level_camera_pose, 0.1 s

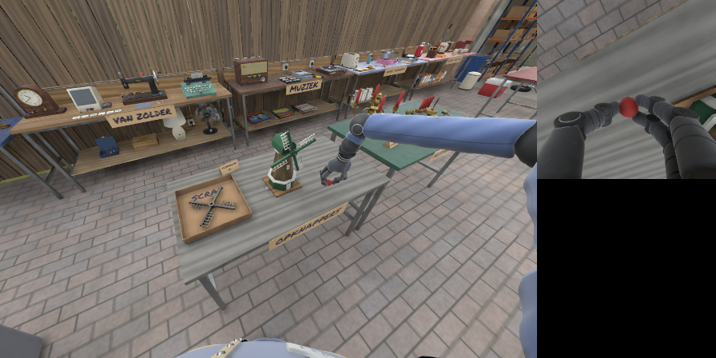R 330 669 704, -7 98 18, -100 -7 3, 20, tips 0 -21 176, 15 23 178, -15 20 177. Base. Camera 768, 0 68 74, 100 0 0
R583667426493598518400493503020t500500500i500500500m500500500 B500500500

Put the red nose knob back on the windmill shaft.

R579663425487594531401487497005t500511496i500489497m500493498
